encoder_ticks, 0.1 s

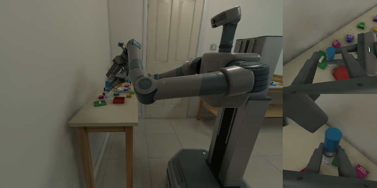R joints 56 40 -42 98 -109 56 -6, 773 -154 107, 58 63 -51, 73 -68 0, 31. L joints 78 0 -53 91 -140 94 42, 734 -140 222, 63 -33 -70, -46 -89 1, 60. Torso joints 550. Base. Camera 522 755 377, 0 -95 -32, -100 0 2
2680,2505,1568,3165,812,2684,1977,31,2936,2052,1442,3078,458,3118,2521,60,550,0,0,2048

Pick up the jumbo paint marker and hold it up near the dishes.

2686,2508,1566,3159,819,2694,1972,0,2936,2052,1442,3079,457,3118,2521,60,550,0,0,2048
